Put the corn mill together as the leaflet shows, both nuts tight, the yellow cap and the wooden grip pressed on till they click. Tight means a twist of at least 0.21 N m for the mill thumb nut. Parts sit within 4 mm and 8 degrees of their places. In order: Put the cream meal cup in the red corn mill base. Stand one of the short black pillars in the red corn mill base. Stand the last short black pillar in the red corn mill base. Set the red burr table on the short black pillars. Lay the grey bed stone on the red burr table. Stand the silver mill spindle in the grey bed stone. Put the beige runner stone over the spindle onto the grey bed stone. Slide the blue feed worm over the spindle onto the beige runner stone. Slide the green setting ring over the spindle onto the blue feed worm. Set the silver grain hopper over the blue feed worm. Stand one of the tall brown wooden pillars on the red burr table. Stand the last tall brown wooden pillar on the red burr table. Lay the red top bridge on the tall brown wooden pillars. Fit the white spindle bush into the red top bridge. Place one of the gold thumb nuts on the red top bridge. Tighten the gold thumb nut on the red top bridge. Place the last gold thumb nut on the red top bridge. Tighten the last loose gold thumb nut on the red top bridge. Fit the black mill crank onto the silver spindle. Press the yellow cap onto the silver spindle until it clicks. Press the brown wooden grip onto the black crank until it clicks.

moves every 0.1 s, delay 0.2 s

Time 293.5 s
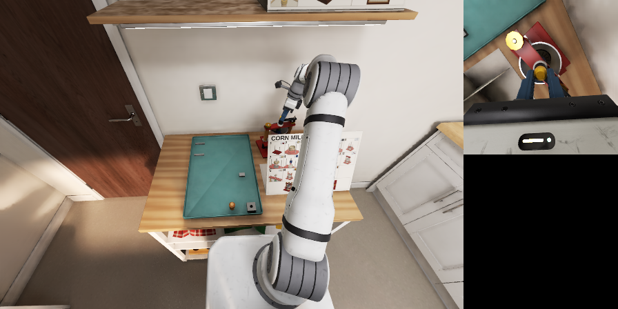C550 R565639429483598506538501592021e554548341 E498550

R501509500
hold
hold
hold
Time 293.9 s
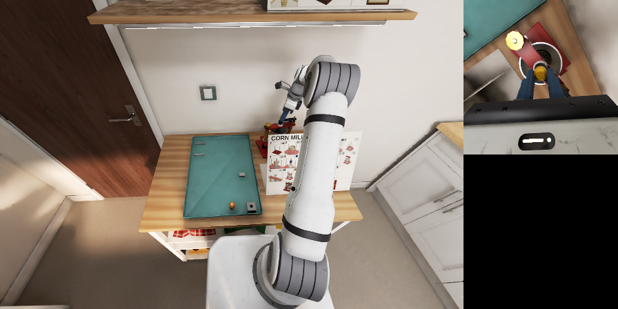C550 R565640430483598507538500593021e555548342 E498550

R500505500
R500502500
R500498500
R500496500
R500495500
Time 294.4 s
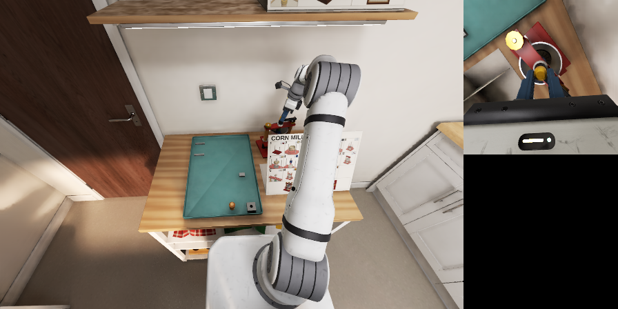C550 R565640429483598506538501593021e555548341 E498550

hold
hold
hold
R500501500
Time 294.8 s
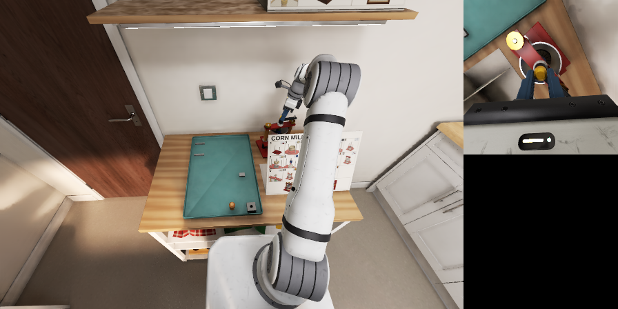C550 R565639429483598506538501592021e554548341 E498550

R500503500500500499514
R500502500500500499513
hold
hold
hold
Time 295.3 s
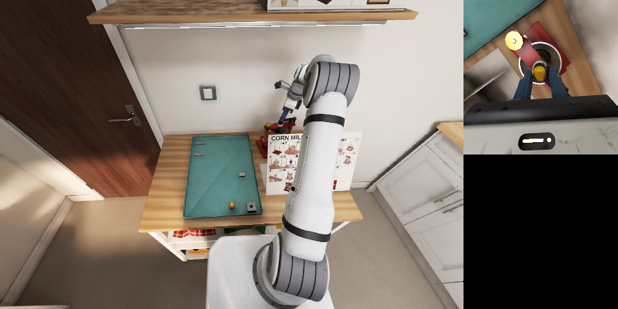C550 R565640429484599506538501593032e554548341 E498550

hold
hold
R500488499
R497477497500500500512
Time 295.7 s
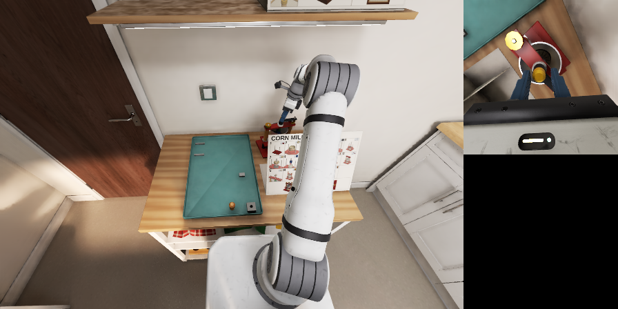C550 R565639429484599506538500592034e554548341 E498550

R483477488499502498500
R469488478498505496500
R461501471497507495500
R461512467497507494500
